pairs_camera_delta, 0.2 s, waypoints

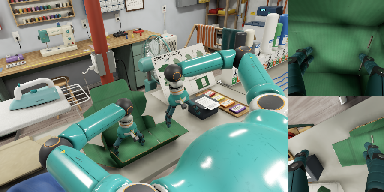R 177 98 928, 27 80 53, -94 34 -4, 126, tips 0 -75 145, 12 74 146, -12 74 146. L -67 234 929, 5 82 57, -85 34 -41, 110, tips 0 64 145, 12 -63 147, -12 -63 147. Base. Camera 674, -9 -86 -49

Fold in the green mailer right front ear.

R: position x=+13 y=+6 z=-23 rotation rx=-0.7 ry=+7.9 rz=+4.5 grip=-1 thumb thumb_x=+0 thumb_y=+1 thumb_z=+0 index index_x=+0 index_y=+0 index_z=+0 middle middle_x=+0 middle_y=+0 middle_z=+0 | L: position x=+1 y=+11 z=+5 rotation rx=+0.3 ry=+0.6 rz=-0.8 grip=-16 thumb thumb_x=+0 thumb_y=-14 thumb_z=+2 index index_x=+0 index_y=+11 index_z=+1 middle middle_x=+0 middle_y=+0 middle_z=+0 | base forward=+0 left=+0 turn_left=+0.0
